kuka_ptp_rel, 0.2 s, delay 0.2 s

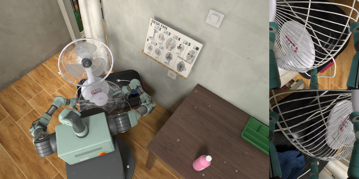R joints 31 44 -36 69 113 -81 -10, 513 -305 460, 16 60 -79, 82 36 44, 142, tips 0 -83 146, 71 41 146, -73 42 146. L joints 42 25 -58 73 98 -67 7, 532 52 454, 9 -63 -77, -78 44 -45, 142, tips 0 83 146, 72 -41 147, -73 -43 146. Torso joints 112. Base. Camera -378 -159 1949, 51 -17 -84, -31 -95 0

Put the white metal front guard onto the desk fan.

R: PTP_REL {A1 -0.01, A2 0.02, A3 -0.01, A4 0.08, A5 -0.03, A6 0.02, A7 0.05}
R: GRIP(135.4)
R: SET_middle({middle_x 1.2, middle_y -0.5, middle_z 0.3})
L: GRIP(135.4)
L: SET_middle({middle_x 1.1, middle_y 1.0, middle_z 0.2})
SET_base({forward -5.4, left 3.7, turn_left 0.52})
